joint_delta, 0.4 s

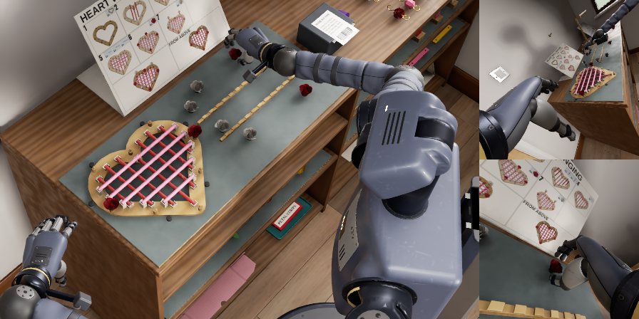R joints -27 53 19 85 -7 -27 74, 421 -707 36, 34 -33 -88, 64 -60 48, 38, tips 15 21 124, 23 74 126, 7 74 125, -10 40 66, -22 39 60. L joints 71 18 -46 45 108 -82 -70, 660 71 247, -2 -41 -91, -5 91 -40, 96, tips 15 12 123, 21 -106 124, 4 -106 125, -13 -107 122, -28 -104 102. Torso joints 708. Camera 296 711 1621, 3 -56 -83, -99 -14 5

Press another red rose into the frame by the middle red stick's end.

R506497497493496504500486t500506500i500490499m500491500r500500500l500500500 L500499500499500500500500
